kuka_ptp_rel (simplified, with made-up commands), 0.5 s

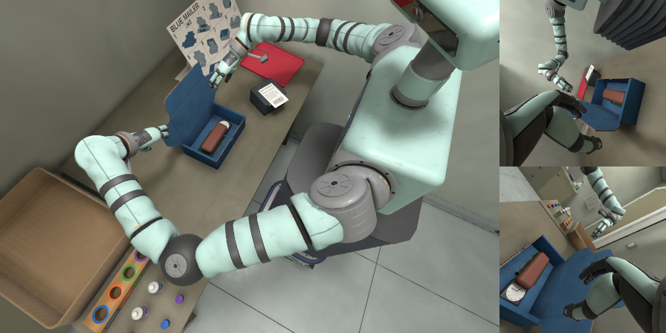R joints 52 46 -38 104 92 -68 -10, 518 -77 967, 28 12 -95, 20 96 18, 48, tips 12 9 105, 18 70 105, 3 70 105. L joints 57 58 -38 76 145 -90 -70, 553 225 983, 30 -28 -91, 34 92 -17, 48, tips 13 -9 105, 18 -69 106, 3 -70 105. Torso joints 260. Base. Camera 173 421 1574, 16 -39 -91, -88 -47 5

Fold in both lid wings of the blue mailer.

R: PTP_REL {A1 4.12, A2 -2.77, A3 2.83, A4 -16.99, A5 25.24, A6 -10.65, A7 -33.00}
R: GRIP(48.3)
L: PTP_REL {A1 4.48, A2 -5.58, A3 -1.97, A4 -6.80, A5 1.68, A6 -5.49, A7 -1.63}
L: GRIP(47.9)
